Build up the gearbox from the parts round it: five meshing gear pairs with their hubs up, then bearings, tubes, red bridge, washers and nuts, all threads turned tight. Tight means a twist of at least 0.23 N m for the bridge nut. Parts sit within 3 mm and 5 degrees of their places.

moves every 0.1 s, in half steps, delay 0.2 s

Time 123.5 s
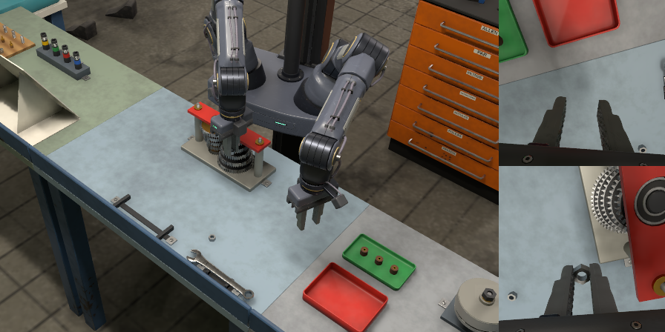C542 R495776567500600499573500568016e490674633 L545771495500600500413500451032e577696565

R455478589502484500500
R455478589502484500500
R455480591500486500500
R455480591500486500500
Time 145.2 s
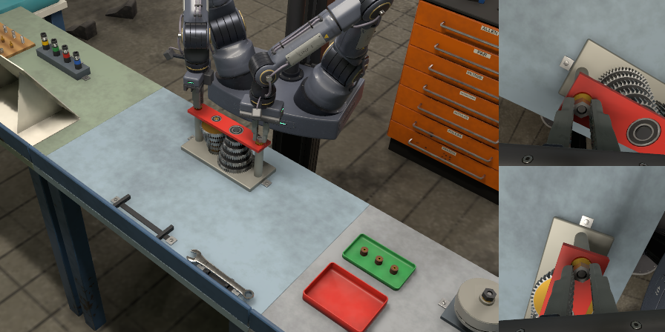C542 R471774614500600500535499594016e468663672 L517773575500600500407500536016e579671592

hold
R500500502498500500500
L500500502500500500500
R500498502500482500500 L500500502500484500500
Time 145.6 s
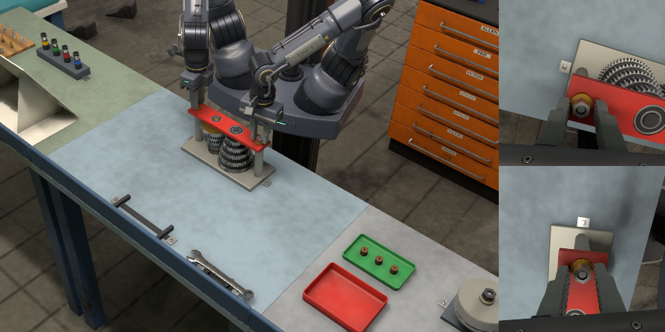C542 R471773614500600500548500588026e468663672 L516773575500600500412500548026e580672591

R500498502500440500500 L502500500500440500500
R502500502500404500500 L502498502500404500500
R502500502500392500500 L500498502500392500500
R500498502500390500500 L500498502500390500500e483488523
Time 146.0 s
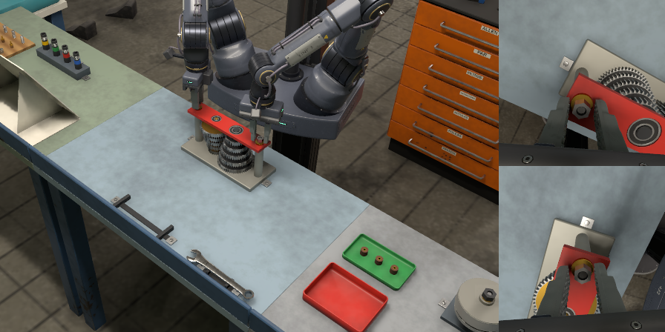C542 R471773614500600500519500598026e468663672 L516773575500600500402500519026e579671592

R500498502500390500500 L502498502500390500500
R500498502500390500500 L502498502500392500500
R500500502500388500500 L502500502500388500500
R502500500500390500500 L500500502500390500500
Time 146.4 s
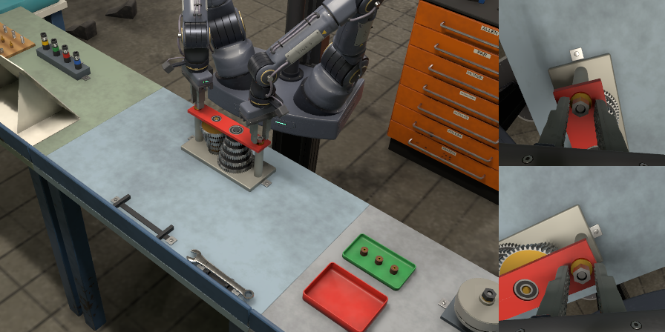C542 R471773614500600500440500580026e465663673 L516773575500600500420500440026e576669597

R502498502500392500500 L500498502500392500500
R500498502500392500500 L502498502500392500500
R500500502500392500500 L502500502500390500500
R502500502502388500500 L502500502500388500500
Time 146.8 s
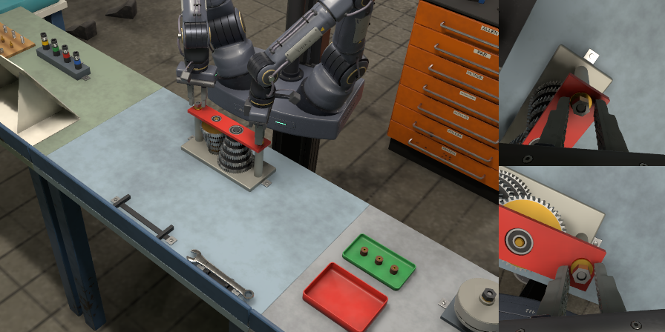C542 R471773614500600500400500509026e463664673 L516773575500600500490500400026e573667600

R502498502502388500500 L500498502500390500500
R500498502500390500500 L500498502500390500500
R500498502498390500500 L502500502500390500500
R502500502500390500500 L502500502500390500500
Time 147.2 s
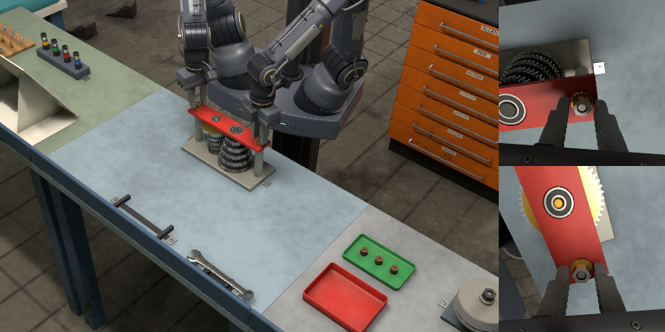C542 R471773614500600500427500432026e461665673 L516773575500600500568500426026e570666604

R502500502500390500500 L502498502500390500500e476496528
R502498500500390500500 L500498500500390500500
R502498502500390500500 L500498502500390500500
R500498502500406500500 L502498502500406500500
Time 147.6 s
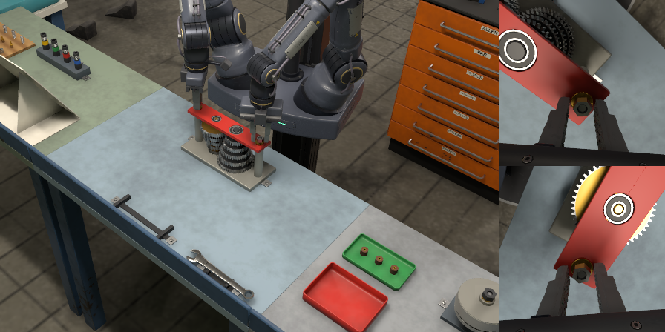C542 R471774614500600500501500400026e460665673 L516773575500600500600500501026e566665609

R500500502500448500500 L502498502500448500500
hold
hold
R502498502500500500474 L502500502500502500474
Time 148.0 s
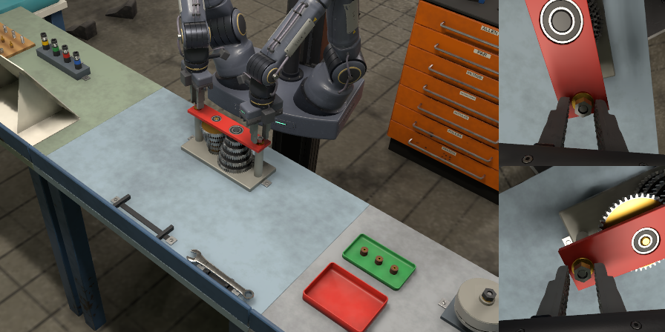C542 R470774614500600500552500415026e458666674 L516773575500600500585500552026e562664614

hold
hold
hold
hold
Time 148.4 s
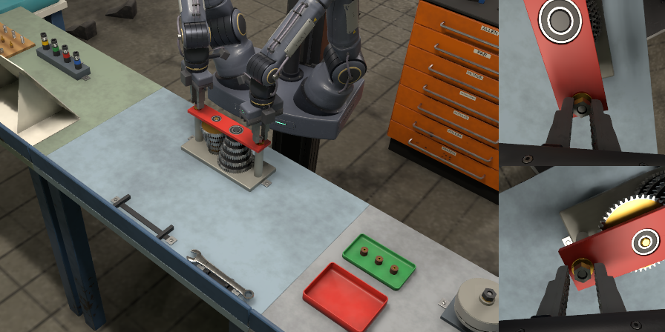C542 R471773614500600500552500415026e458666674 L517773575500600501585499552016e562664614

hold
R502500502500518500500e508496498 L500498500500518500500
R502500502500560500500 L500498500500560500500
R502500502500596500500 L500498500500596502500
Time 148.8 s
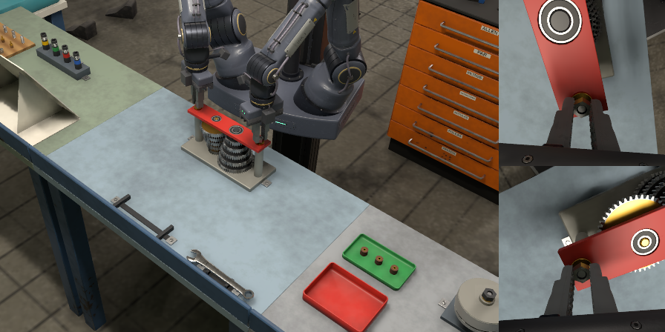C542 R471773614500600500551500414016e458666674 L517773575500600501586499551016e562664614

R502500502500610500500 L500498500500610502500
R502500500500608500500 L500498500500610500500
R502500500500610500500 L500500500500612502500
R502500500500610500500 L498500500500610502500
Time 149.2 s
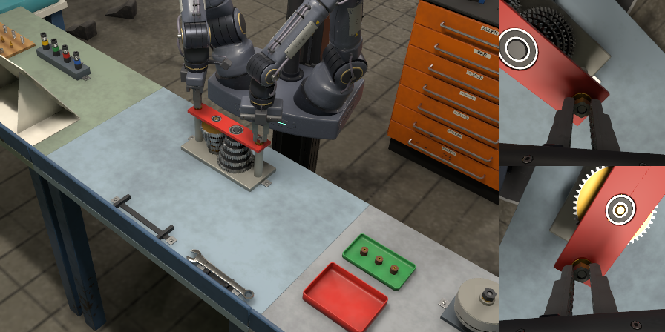C542 R471773614500600500483500401016e460665673 L517773575501600501599499483016e566665609

R500500500500610502500 L498498500500612502500
R500500500500610502500 L498498500500612502500
R500500500498612500500 L498498500500614502500
R500500500498612500500 L498498500500614502500
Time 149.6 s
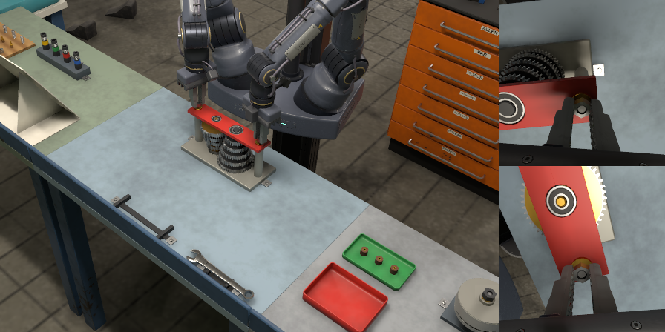C542 R471774614500600500416500446016e462665673 L517773575501600500554500416016e570666604

R500500500500610502500 L498498500500612502500
R500500500500608502500 L498498500500610502500
R500500500498610502500 L498498500500612502500
R500500500498608502500 L498498500500610502500
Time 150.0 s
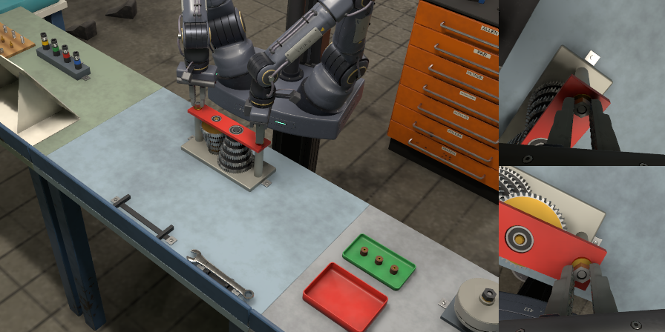C542 R471774614500600500404500527016e464664673 L517774575501600500473500404016e573667600

R500500500500612500500 L498498500500614502500
R500500500500610500500 L498498500500610502500
R498500500500608502500 L498498500500610502500e509506487
R498500500500608502500 L498498500500612502500
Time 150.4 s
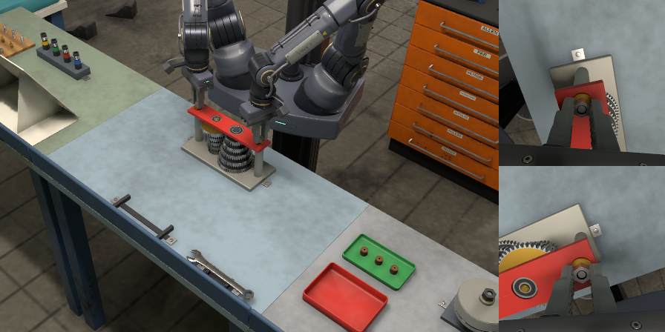C542 R471774614500600500456500590016e465664672 L517774575500600500410500456016e576669596

R498500500500610502500 L498498500500612500500
R498500502500594502500 L500498500500594502500
R498500502500550502500 L500498500500550502500
hold
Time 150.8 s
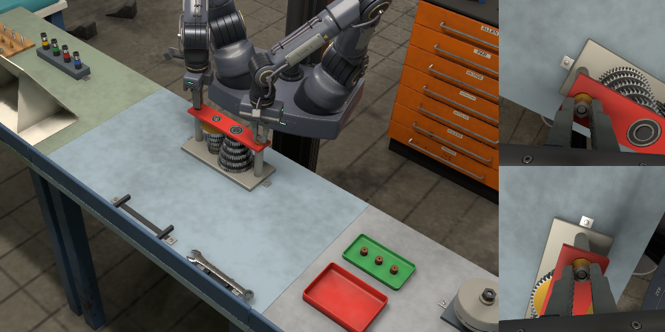C542 R471774614501600500535499594016e468663672 L517774575500600500406500535016e579671592

hold
R498500502500500502510 L500498500498502500510
hold
hold
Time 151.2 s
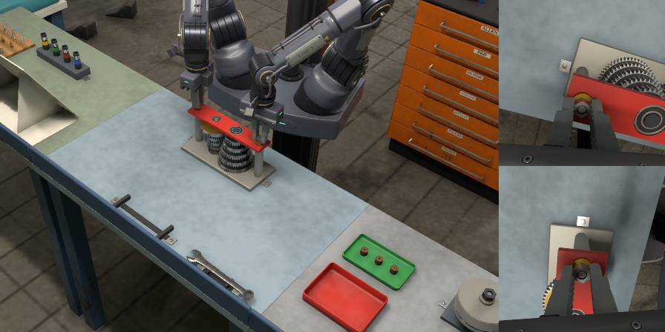C542 R471774614501600500548500588016e468663672 L517774575500600500412500547016e580672591

hold
L500500502
hold
R502498502500496500500 L500498504500496500500
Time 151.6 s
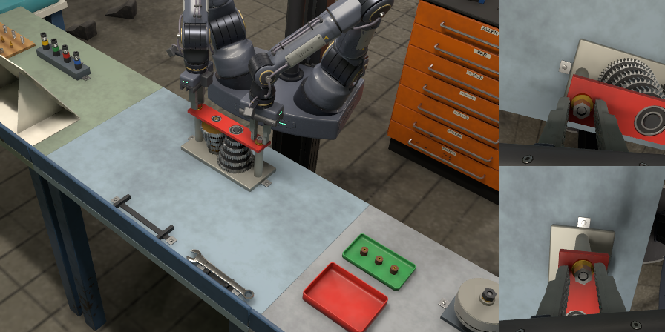C542 R470774613500600500548500588026e468663672 L516774575500600500412500548026e580672591

R502498502500462500500 L500498502500462500500
R502498502500418500500 L502498502500418500500
R500498502500394500500 L502498502500396500500
R500500502500392498500 L502498502500392500500
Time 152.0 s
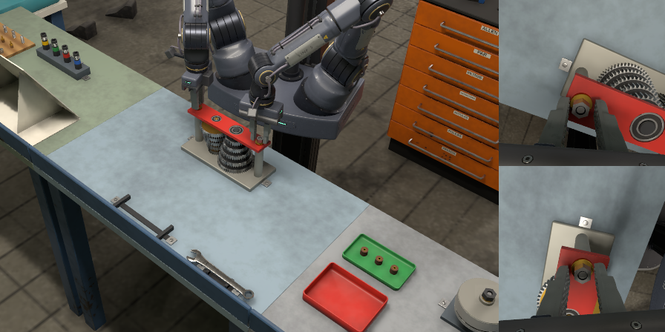C542 R471774614500600500528500596026e468663672 L516774575500600500404500528026e579671592

R500500502500390498500 L500500500500388500500
R500498502500390500500 L500500502500390500500
R502498502500388500500 L500500502500390500500
R502500502500390500500 L502498502500390500500
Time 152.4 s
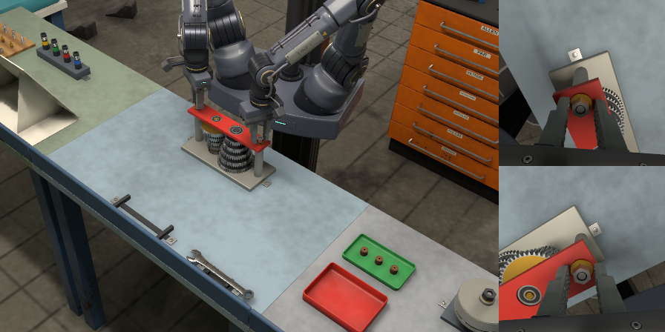C542 R471774614500600500449500586026e465663672 L516774575500600500414500449026e577669596

R500500502500390500500 L502498502500388500500
R500498500500390500500 L502498502500392500500
R502498500500392500500 L502500502500392500500
R502498502500390500500 L500500502500390500500
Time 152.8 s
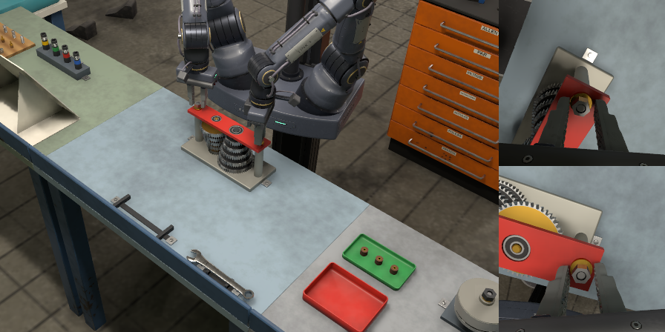C542 R471774614500600500402500519026e463664673 L516774575500600500481500402026e574668600

R500500502500388500500 L500500502500390498500
R500500502500390500500 L502498502500390498500
R502498502500390500500e500502498 L502498502500388500500e479494525
R502498502500390500500 L502498502500390500500
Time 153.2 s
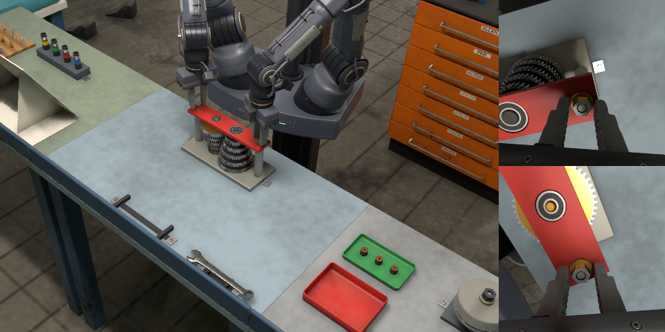C542 R471774613500600500420500440026e462665673 L516774575501600500559500419026e571666603

R500498502500392500500 L500498502500392500500
R500500502500390500500 L500500500500390500500
R502500502500390500500 L502500502500392500500
R502498502500394500500 L502498502498394500500
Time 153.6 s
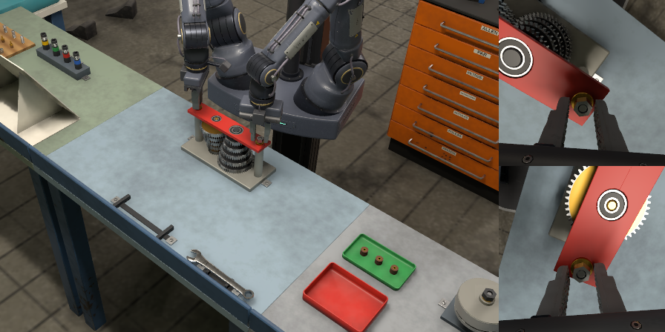C542 R471774614500600500491500400026e461665673 L516774575500600501600500491026e566665609

R502498502500426500500 L502498502498426500500
L502500502500474500500
R502500500500494500500
R502500500500500500474 L502498502500500500474
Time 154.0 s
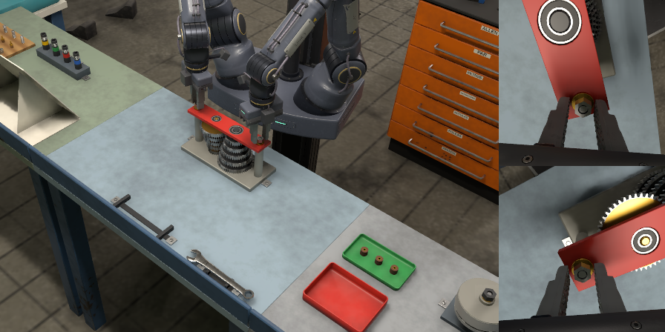C542 R471774614500600500552500414026e459666673 L516774575500600500586500552026e563664613

L500498502
hold
hold
hold
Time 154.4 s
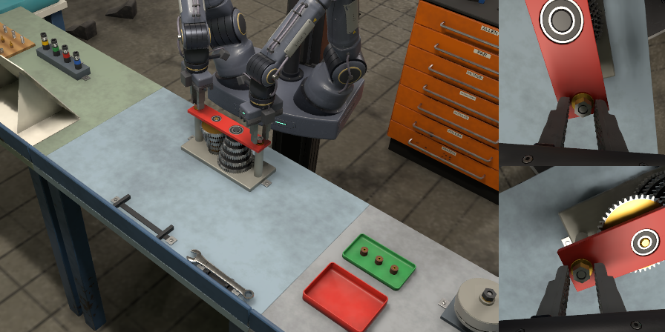C542 R471774614500600500552500415026e459666673 L516774575500600500585500552026e562664613

hold
R502498502500502500500 L500498500500504502500
R502498502500538500500 L500498500500538502500
R502498502500582500500 L500498500498582502500
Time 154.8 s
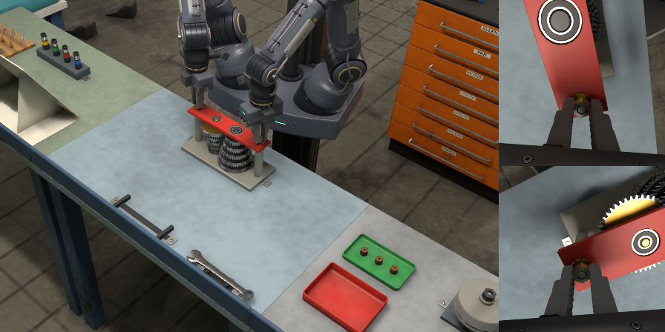C542 R471774614500600500552500415016e459666673 L516774575501600501586499552016e562664613

R502498502500604500500 L500498500500606502500
R502498502500608502500 L500498500500610500500
R502498500500610502500 L500498500500610502500
R502498500500610500500 L500498500500610502500
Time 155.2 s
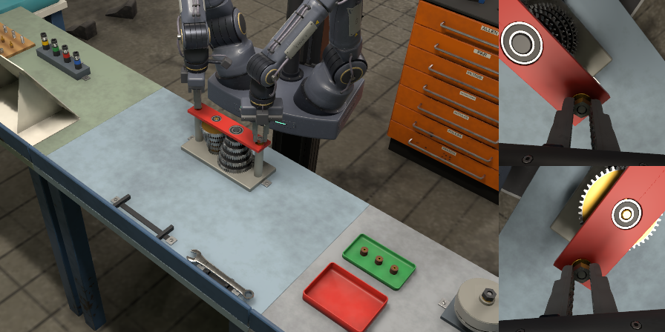C542 R471774614500600500493500400016e460665673 L517774575501600500600499493016e566665610

R502498500498610500500 L498498500500610502500
R502498500498608502500 L498498500500608502500
R500498500500612500500 L498498500500612502500
R500498500500610500500 L498498500500610502500
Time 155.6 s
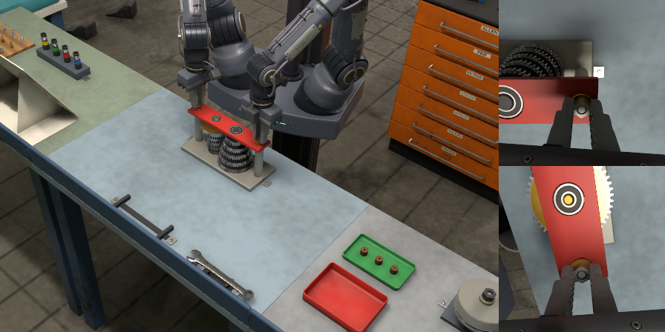C542 R471774614500600500421500438016e462665673 L517774575501600500562500421016e570666605

R500498500498608502500 L498498500500610502500
R500498500498610502500 L498498500500612502500
R500498500500610500500 L498498500500610502500e511506487
R500498500500612500500 L498498500500612502500
